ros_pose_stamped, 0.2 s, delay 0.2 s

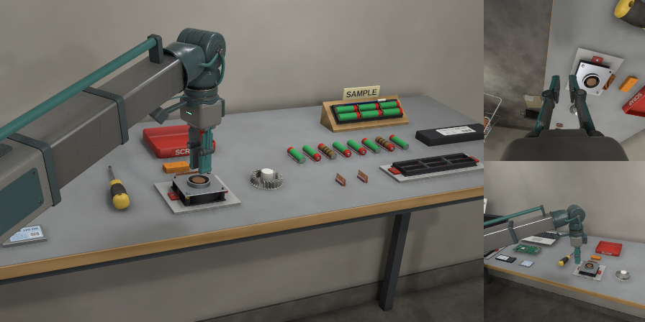R 652 426 924, 4 -3 -100, -27 96 -3, 16. Camera 193 -714 1501, 39 82 -42, 91 -40 7
pose: {position: {x: 0.6517, y: 0.4262, z: 0.9241}, orientation: {x: -0.138, y: 0.990, z: -0.015, w: 0.017}}
gripper: {position: 0.0162}

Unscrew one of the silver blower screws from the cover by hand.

pose: {position: {x: 0.6493, y: 0.4445, z: 0.9153}, orientation: {x: 0.362, y: 0.932, z: -0.004, w: 0.013}}
